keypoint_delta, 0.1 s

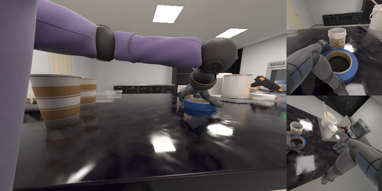R 305 -175 167, 0 100 0, 65 0 76, 83, tips 17 -11 104, 26 92 107, 7 92 107. L 210 80 356, 51 82 27, 46 1 -89, 83, tips 17 31 91, 26 -113 92, 7 -113 92. Camera 98, 0 14 99, 100 0 0

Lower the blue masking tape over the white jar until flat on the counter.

R500500500 L501502500t500500500i500500500m500500500
